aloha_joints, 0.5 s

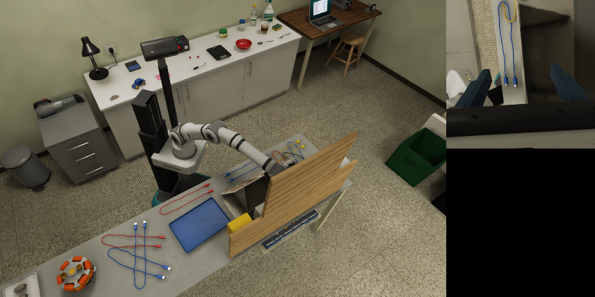R joints 24 45 47 26 109 114, 646 -160 299, -16 53 -83, 67 -56 -49, 80. Torso joints 420. Base. Camera 675 -973 1481, -21 59 -78, 95 33 -1
[0.420, 0.789, 0.829, 0.458, 1.904, 1.998, 0.73, 0.420, 0.000, 0.000, 0.000]

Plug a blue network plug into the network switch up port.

[0.412, 0.731, 1.033, 0.443, 1.771, 1.936, 0.45, 0.420, 0.000, 0.000, 0.000]
